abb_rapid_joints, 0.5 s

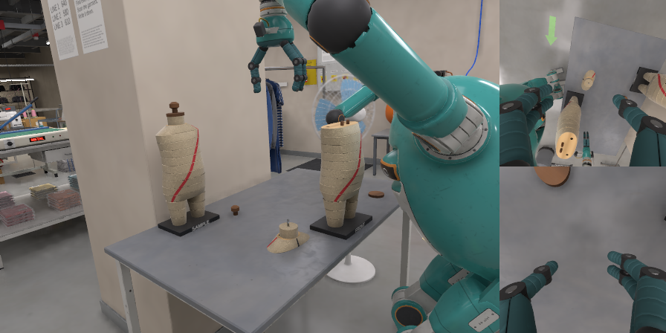R joints 115 111 -107 137 87 -66 -30, 342 -358 802, 1 1 -100, 18 98 1, 73, tips 0 -46 145, 12 44 146, -12 45 147. L joints 154 74 -81 92 -53 115 45, 428 204 1185, 0 0 -100, 97 -25 0, 89, tips 0 54 146, 12 -52 147, -12 -53 147. Torso joints 379. Base. Camera 236 984 1195, 32 -92 -24, -95 -31 -7
T_ROB_R: MoveAbsJ [115.2,110.9,-106.6,136.7,87.4,-65.7,-30.5], vmax, fine, tool0;
T_ROB_R: g_MoveTo 73.4;
T_ROB_R: Set_thumb [0.0,-45.9,145.2];
T_ROB_R: Set_index [11.5,44.3,146.3];
T_ROB_R: Set_middle [-11.5,44.8,146.6];
T_ROB_L: MoveAbsJ [153.6,73.6,-81.1,91.8,-53.1,114.7,45.0], vmax, fine, tool0;
T_ROB_L: g_MoveTo 89.2;
T_ROB_L: Set_thumb [0.0,53.9,145.7];
T_ROB_L: Set_index [11.5,-52.3,146.7];
T_ROB_L: Set_middle [-11.5,-52.6,146.6];
Set_torso [378.6];
Set_base [0.0,0.0,0.0];

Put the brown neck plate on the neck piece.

T_ROB_R: MoveAbsJ [112.8,117.6,-107.0,136.3,87.3,-65.1,-38.0], vmax, fine, tool0;
T_ROB_R: g_MoveTo 73.6;
T_ROB_R: Set_thumb [0.0,-46.4,145.2];
T_ROB_R: Set_index [11.5,44.7,146.3];
T_ROB_R: Set_middle [-11.5,45.2,146.6];
T_ROB_L: g_MoveTo 89.8;
T_ROB_L: Set_thumb [0.0,54.9,145.6];
T_ROB_L: Set_index [11.5,-52.7,146.7];
T_ROB_L: Set_middle [-11.5,-53.0,146.5];
